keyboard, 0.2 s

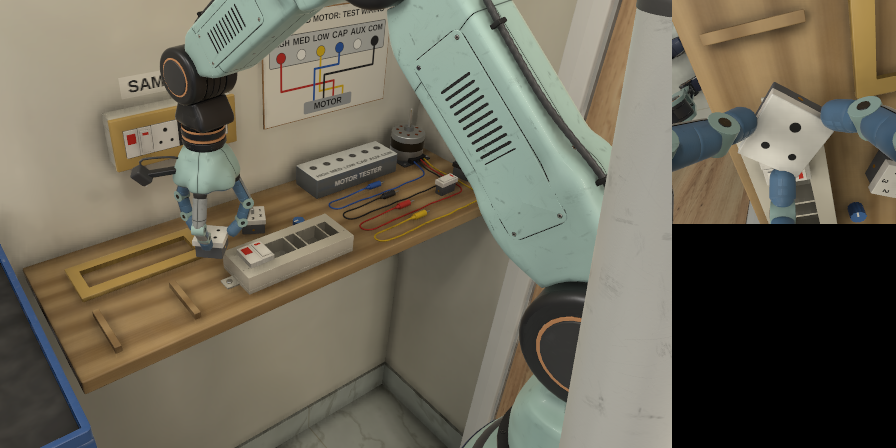R -165 518 741, -1 100 1, 9 -1 100, 46, tips 0 -27 145, 30 16 146, -27 15 146. Base. Camera 1470, 3 56 83, 100 -5 0

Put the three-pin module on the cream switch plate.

> d17 w10 e8 x15 index -1 0 0 middle 1 1 0
